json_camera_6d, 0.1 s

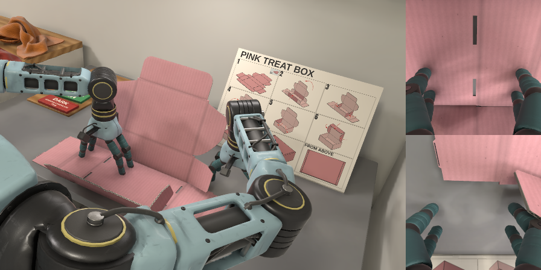R 83 116 950, -2 72 69, -90 -32 30, 95, tips 19 -56 131, 19 56 131, -19 56 131, -19 -56 131. L -262 63 996, -11 83 54, -89 -32 31, 112, tips 19 66 131, 19 -66 131, -19 -66 131, -19 66 131. Base. Camera 633, 11 -83 -54
{"right": {"position": [0.083, 0.116, 0.950], "rotation": [-0.444, 0.615, -0.652, -0.896, -0.323, 0.305], "gripper": 0.095, "thumb": [0.019, -0.056, 0.131], "index": [0.019, 0.056, 0.131], "middle": [-0.019, 0.056, 0.131], "ring": [-0.019, -0.056, 0.131]}, "left": {"position": [-0.262, 0.063, 0.996], "rotation": [-0.436, 0.452, -0.778, -0.893, -0.323, 0.312], "gripper": 0.112, "thumb": [0.019, 0.066, 0.131], "index": [0.019, -0.066, 0.131], "middle": [-0.019, -0.066, 0.131], "ring": [-0.019, 0.066, 0.131]}, "base": [0.000, 0.000, 0.000]}

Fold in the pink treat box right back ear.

{"right": {"position": [0.056, 0.127, 0.915], "rotation": [-0.442, 0.586, -0.679, -0.896, -0.321, 0.306], "gripper": 0.096, "thumb": [0.019, -0.056, 0.131], "index": [0.019, 0.056, 0.131], "middle": [-0.019, 0.056, 0.131], "ring": [-0.019, -0.056, 0.131]}, "left": {"position": [-0.264, 0.072, 1.001], "rotation": [-0.440, 0.445, -0.780, -0.890, -0.328, 0.315], "gripper": 0.101, "thumb": [0.018, 0.062, 0.132], "index": [0.019, -0.059, 0.133], "middle": [-0.019, -0.061, 0.133], "ring": [-0.019, 0.060, 0.133]}, "base": [0.000, 0.000, 0.000]}
